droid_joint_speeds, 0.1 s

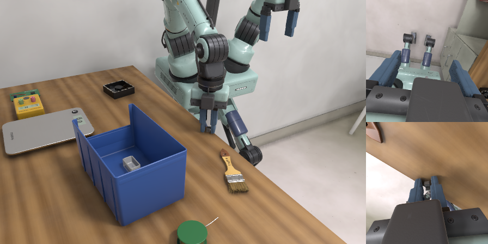R joints 13 17 3 91 -22 58 40, 369 -328 15, 0 0 -100, -68 -73 0, 18. L joints -49 22 -1 75 -21 91 46, 294 -42 221, 0 0 -100, 0 -100 0, 94. Torso joints 206. Camera 994 -766 476, -75 43 -51, 49 87 1

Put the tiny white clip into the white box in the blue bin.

[0.00, 0.00, 0.00, 0.00, 0.00, 0.00, 0.00, 0.92, 0.00, 0.00, 0.00, 0.00, 0.00, 0.00, 0.00, 0.00, 0.000]
